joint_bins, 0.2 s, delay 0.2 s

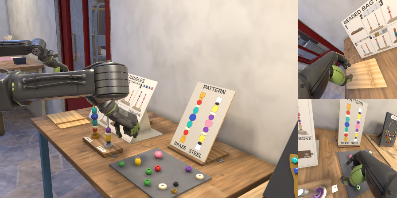R joints 100 45 -117 115 46 -74 131, 519 -201 99, 20 22 -95, 73 -68 -1, 27, tips 15 18 125, 15 76 125, 7 44 74, -10 41 64, -22 40 57. L joints 103 67 -97 108 66 -70 55, 522 331 207, 1 0 -100, -99 -17 -1, 25, tips 15 -27 125, 23 -67 125, 6 -66 126, -10 -40 66, -21 -39 60. Torso joints 378. Base. Camera -145 -1018 547, 66 70 -27, 73 -69 2

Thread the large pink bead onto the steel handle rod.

127 135 123 104 133 153 107 73 128 128 128 128 128 128 128 128 128 128 127 128 128 128 128 128 128 128 128 129 128 128 66 128 128 128 128 128 128 128 128 128 128 128 128 128 128 128 127 128 128 128
